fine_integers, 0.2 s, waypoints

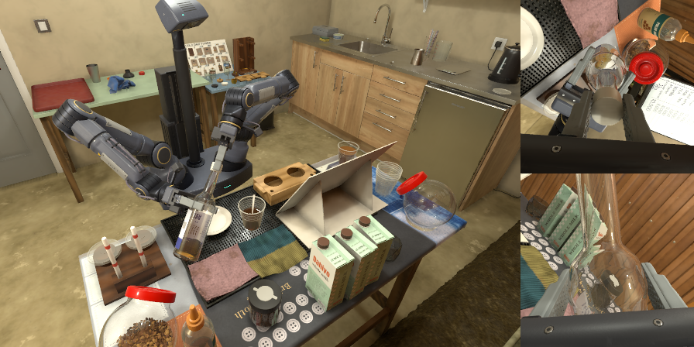R 541 -189 192, 87 49 0, 35 -62 71, 74. L 484 -119 279, 38 -60 -70, 70 -31 65, 32. Base. Camera 1172 -428 782, -68 46 -58, 56 83 0
54092,-18920,19249,16711,12649,20680,7355,48439,-11934,27929,20571,11277,636,3157,0,0,0

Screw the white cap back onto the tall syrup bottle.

54081,-18912,19340,16640,12683,20649,6360,48529,-12152,27753,20573,11279,630,11,10,7,0
